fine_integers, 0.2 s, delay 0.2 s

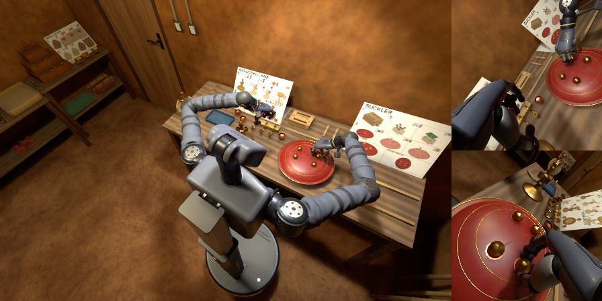R 596 -166 96, 0 0 -100, -5 100 0, 25, tips 15 25 124, 24 65 125, 6 65 125, -10 40 66, -21 39 60. L 490 130 311, 0 0 -100, -89 45 0, 29, tips 16 -17 107, 17 -77 108, 6 -44 74, -10 -40 66, -21 -39 60. Base. Camera -213 -275 1165, 41 44 -80, 60 -79 -12
59599,-16610,9612,843,-31396,57,2506,1494,2465,12438,2383,6467,12513,635,6475,12526,-982,4025,6615,-2137,3895,5958,48989,13004,31146,16521,-26710,30,2877,1586,-1670,10663,1658,-7740,10805,626,-4354,7428,-960,-4011,6614,-2143,-3874,5975,0,0,0

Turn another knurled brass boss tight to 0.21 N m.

59574,-16658,9578,840,-31390,57,690,1693,4965,11638,2183,5367,12213,622,5501,12099,-978,4024,6096,-2034,3999,5490,48983,12982,31155,16523,-26713,25,2881,1588,-1582,10698,1656,-7743,10800,627,-4355,7438,-964,-4025,6618,-2125,-3873,5977,-3,0,-6
